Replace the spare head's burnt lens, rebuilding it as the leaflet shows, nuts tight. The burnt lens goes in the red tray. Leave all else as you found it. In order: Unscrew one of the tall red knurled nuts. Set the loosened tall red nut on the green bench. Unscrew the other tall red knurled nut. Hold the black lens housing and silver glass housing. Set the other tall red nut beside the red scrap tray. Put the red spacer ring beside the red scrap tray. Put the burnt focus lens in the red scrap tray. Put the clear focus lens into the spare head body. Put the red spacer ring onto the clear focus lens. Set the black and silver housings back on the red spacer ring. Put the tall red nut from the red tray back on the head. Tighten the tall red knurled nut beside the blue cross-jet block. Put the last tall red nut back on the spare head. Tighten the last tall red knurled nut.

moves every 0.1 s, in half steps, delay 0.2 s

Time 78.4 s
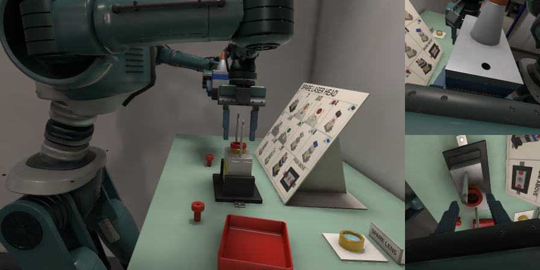C514 R524547431500599486600500501053e520483364 L514522478499534406400499500056e451492567

hold
hold
R498498501499500498475
hold
hold
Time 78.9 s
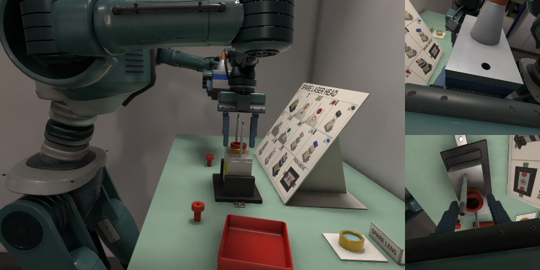C514 R524550430500599486600500501051e520486364 L515522478499534406400499500056e451492567

R499500498
R499498498
R499488498
R500474500
R498454501
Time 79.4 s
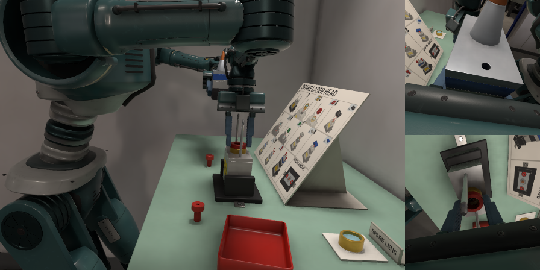C514 R524550430500599485600500501038e520485364 L515522478499534406400499500056e451492567

R497434499
R501414493
R503406480
R510426451501500502500
R519452422
